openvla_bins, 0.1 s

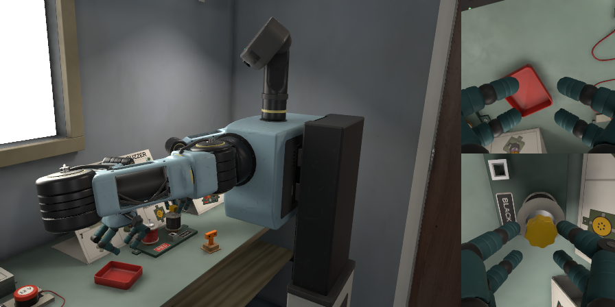R -195 193 1346, -2 97 24, -81 -16 57, 36, tips 18 -26 131, 19 27 131, -19 25 131, -19 -26 131. L -283 255 962, -3 97 24, -71 15 -69, 32, tips 19 24 109, 19 -24 109, -19 -24 110, -19 24 109. Base. Camera 622, 3 -97 -24

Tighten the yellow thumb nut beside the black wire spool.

128 128 128 128 115 124 38 128 133 128 128 123 128 128 123 128 128 133 128 128 128 128 128 128 128 73 128 128 128 128 128 128 128 128 128 128 128 128 128 128 128
